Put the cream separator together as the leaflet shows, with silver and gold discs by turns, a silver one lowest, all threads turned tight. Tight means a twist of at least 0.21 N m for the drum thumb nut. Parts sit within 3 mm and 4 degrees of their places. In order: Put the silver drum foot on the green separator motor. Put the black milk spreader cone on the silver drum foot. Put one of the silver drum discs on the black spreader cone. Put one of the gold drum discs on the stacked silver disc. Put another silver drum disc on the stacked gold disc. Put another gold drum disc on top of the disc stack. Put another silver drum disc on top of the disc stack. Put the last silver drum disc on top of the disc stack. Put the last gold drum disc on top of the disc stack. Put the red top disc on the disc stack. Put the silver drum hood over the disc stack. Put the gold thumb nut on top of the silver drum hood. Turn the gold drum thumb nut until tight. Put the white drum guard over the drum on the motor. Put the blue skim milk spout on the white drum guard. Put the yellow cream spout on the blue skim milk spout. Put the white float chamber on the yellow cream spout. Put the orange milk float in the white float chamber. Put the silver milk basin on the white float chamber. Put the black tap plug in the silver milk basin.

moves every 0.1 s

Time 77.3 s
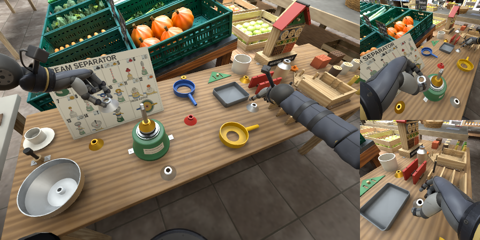C551 R590639393468582548584501555035t515512624i515581625m507543574r490540566l478539559e609590279 L446591338557582491485500401012t515473624i516438626m506455563r490458556l478458551e363560254 E506550

R516516507 L552487505
R505512503 L550489505
R500507500 L541496504
L528502504
L514505501
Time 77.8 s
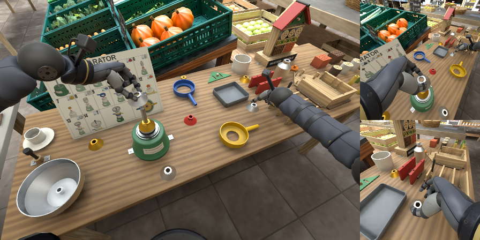C551 R593644394470582548585500553035t515512624i515581625m507543574r490540566l478539559e607592280 L467588341557582491485500401012t515473624i516438626m506455563r490458556l478458551e372571274 E506550

L504505500
hold
L500501500
hold
hold
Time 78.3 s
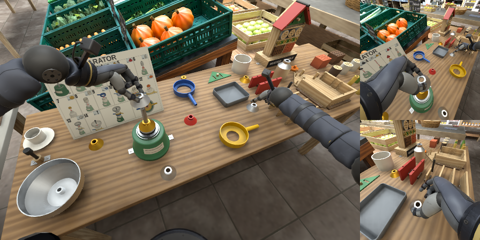C551 R593643394470582548585500553035t515512624i515581625m507543574r490540566l478539560e607592280 L468590341557582492485500401012t515473624i516438626m506455563r490458556l478458551e373572275 E506550

L501503499
L502508499
L502516500500500501500
L501523500t502487497
L501528500
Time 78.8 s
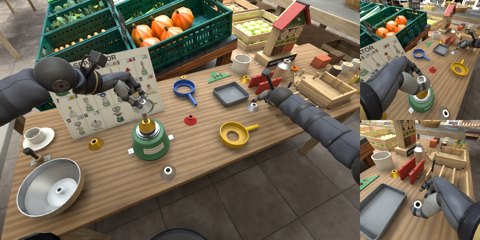C551 R593643394470582548585500553035t515512624i515581625m507543574r490540566l478539560e607592280 L469597341556582491485500401012t516473625i516438626m506455563r490458556l478458551e373574275 E506550

L500532499
L500533499
L500533500
L500530500
L500526500
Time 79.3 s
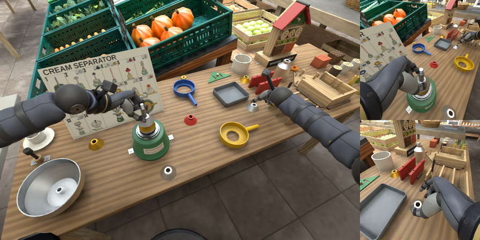C551 R593643394470582548585500553035t515512624i515581625m507543574r490540566l478539560e607592280 L469614341556582491485500401012t516473625i516438626m506455563r490458556l478458551e373579272 E506550

L500518500
L500511500
L500505499
L500502500
L500500500
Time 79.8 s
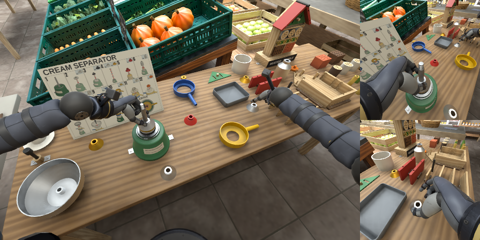C551 R593643394470582548585500553035t515512624i515581625m507543574r490540566l478539560e607592280 L469619341556582492485500401012t516473625i516438626m506455563r490458556l478458551e373581271 E506550

hold
Lt500491498i501510497
Lt500497499i500503499
L499498500t500501500i500499500
L496495500t500502500i500498500
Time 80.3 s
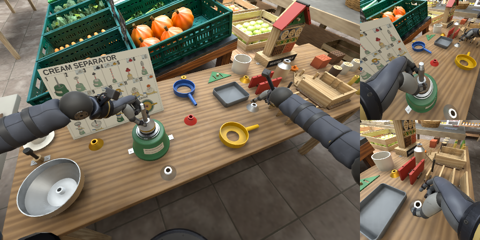C551 R593643394470582548585500553035t515512624i515581625m507543574r490540566l478539560e607592280 L468618341556582492485500401014t516475625i515436626m506455563r490458556l478458551e373581271 E506550

L492491500t500503500i500497500
L484489499501497500500t500504500i500497500
L474489497501493500500t500511500i500487500m500502503r500500503l500502504
L462496494500489500500t500512500i500485500m500501503r500501504l500501503
L453505491499486500500t499508500m500501509r500502507l501502506
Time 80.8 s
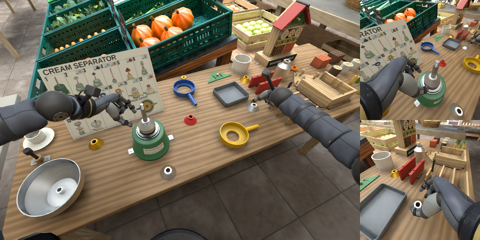C551 R593643394470582548585500553035t515512624i515581625m507543574r490540566l478539560e607592280 L454615339557582499498500400032t516486625i515422626m506456566r490458559l478460554e368573263 E506550

L450510491500483499500m500501507r500500504l501500503
L451513493500482499500m500500506r500499503l500500503
L455514495500483500500m500500503r500500502l500500502
L457514498500484500500r500500502
L457515500500484500500
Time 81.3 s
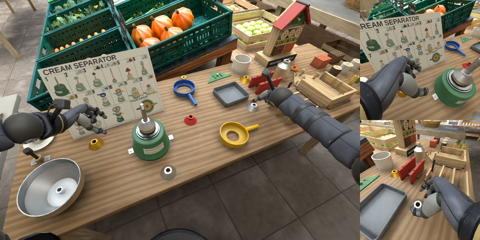C551 R593643394470582548585500553035t515512624i515581625m507543574r490540566l478539560e607592280 L429622337555582517529501404035t515488625i515419626m506457574r490459565l478460558e362556248 E506550

L457518502500484500500r500501501l501500501
L458523503500484500500r500501501
L461529504500485500500
L470534504500489500500
L481535503500494500500
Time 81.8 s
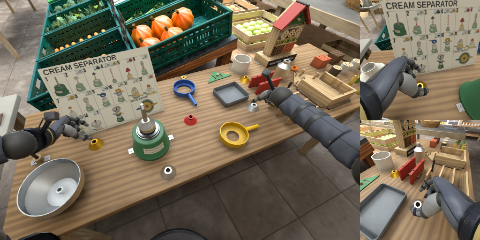C551 R593643394470582548585500553035t515512624i515581625m507543574r490540566l478539559e607592280 L410637339549582530551500414035t515488625i515419626m506457574r490459566l479460559e362555246 E506550

L492527501500497500500
L498517500
L500508500
hold
L500500500
hold
L500501500t500496500i500504500
